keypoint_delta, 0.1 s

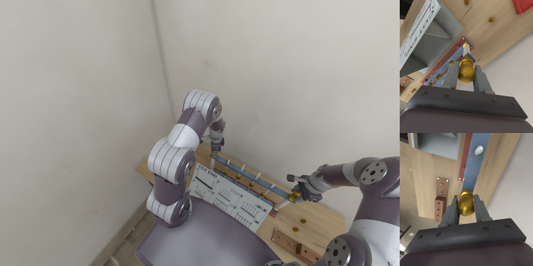R 461 693 208, 0 100 0, 16 0 99, 35. L 85 692 455, 2 100 0, -3 0 100, 35. Base. Camera 974, 0 76 66, 100 0 0

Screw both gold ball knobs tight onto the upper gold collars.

R499504500480499517518500480 L500503498509499465486499539 B500500500
